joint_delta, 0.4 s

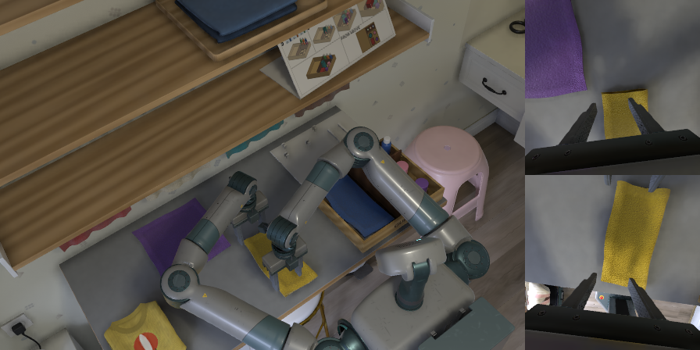R joints 115 -3 -92 107 -67 79 -72, 388 149 59, 0 1 -100, 0 -100 -1, 74. L joints 103 33 -88 101 -78 96 -111, 590 144 57, 0 0 -100, 0 -100 0, 74. Torso joints 548. Base. Camera -320 573 1588, 55 -30 -78, -57 -82 -8

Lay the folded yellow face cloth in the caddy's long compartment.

R501516496524494489507489 L502482495496498504517489 B500500500
